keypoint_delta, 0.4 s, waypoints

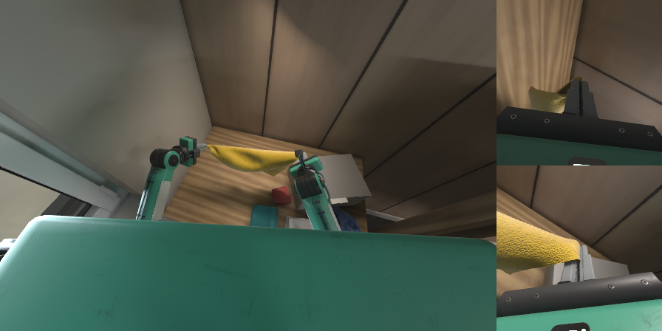R 237 579 409, 20 44 88, 79 -60 12, 3. L -203 590 469, 40 57 72, 15 -82 56, 2. Base. Head 3 58. Camera 1703, 0 85 53, 100 0 0

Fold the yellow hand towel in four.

R500500500504497501497503499 L500500500499504497500496502 B500500500 E499500
